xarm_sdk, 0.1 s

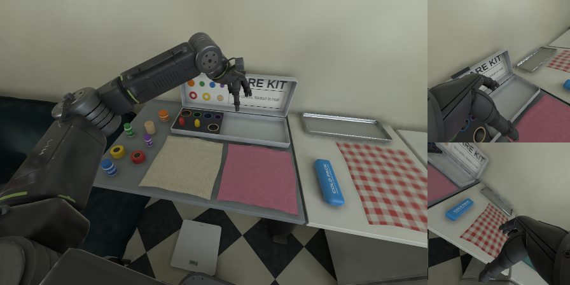R 351 -441 220, 0 0 -100, 100 0 0, 81, tips 13 -10 103, 18 89 104, 3 90 105, -11 90 102, -24 88 86. L 608 59 221, -8 -39 -92, -98 20 0, 81, tips 13 11 103, 20 -89 104, 5 -90 105, -9 -33 56, -18 -33 50. Base. Head 16 46. Camera 131 20 512, 67 19 -72, 28 -96 0
right.set_servo_cartesian([350.8, -440.8, 220.3, -179.9, -0.2, 90.1])
right.set_gripper_position(850)
right.move_thumb(12.5, -10.3, 103.3)
right.move_index(17.8, 89.0, 104.3)
right.move_middle(3.3, 89.6, 105.3)
right.move_ring(-10.5, 89.9, 102.2)
right.move_little(-23.7, 87.8, 85.8)
left.set_servo_cartesian([607.7, 59.4, 220.6, 179.7, -23.5, -101.5])
left.set_gripper_position(850)
left.move_thumb(12.7, 10.6, 103.2)
left.move_index(19.9, -88.9, 104.3)
left.move_middle(5.3, -89.5, 105.2)
left.move_ring(-8.7, -33.3, 56.0)
left.move_little(-18.1, -33.0, 50.4)
base.move(0.0, 0.0, 0.0)
head.move(16.0, 45.9)

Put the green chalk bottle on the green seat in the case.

right.set_servo_cartesian([350.5, -440.6, 220.4, -179.9, -0.1, 90.0])
left.set_servo_cartesian([631.8, 197.3, 185.3, 185.6, -24.9, -97.3])
left.move_thumb(12.6, 10.3, 103.3)
left.move_ring(-8.7, -33.4, 56.2)
left.move_little(-17.9, -32.9, 50.4)
base.move(-0.1, 0.3, 0.0)
head.move(15.9, 45.9)
